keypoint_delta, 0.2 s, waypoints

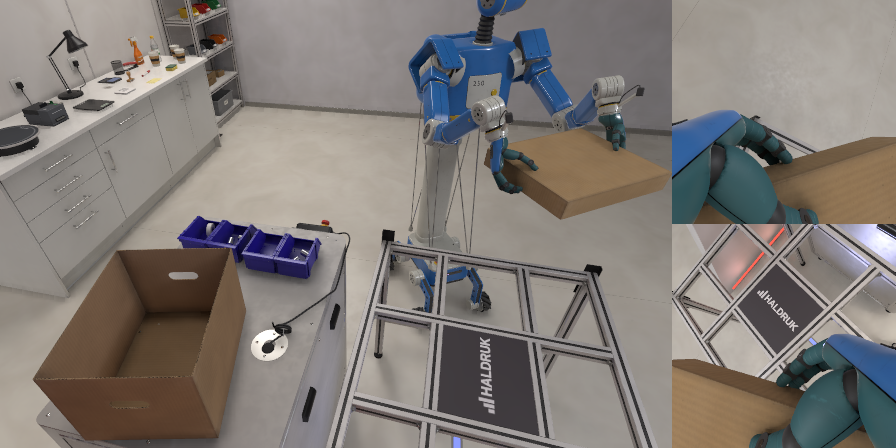R 536 600 993, 83 39 -40, -51 82 -26, 58, tips 16 13 125, 21 82 125, 5 90 126. L 873 602 1126, -33 40 -86, -56 -81 -17, 57, tips 16 -14 125, 22 -80 125, 5 -91 126. Base. Camera 1900, -1 61 79, 100 2 0

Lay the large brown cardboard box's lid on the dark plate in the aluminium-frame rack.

R504502499492511497509487505t496505500i499495500m500488499 L494500496507512504490488498t497494499i499506500m500512499 B558510449
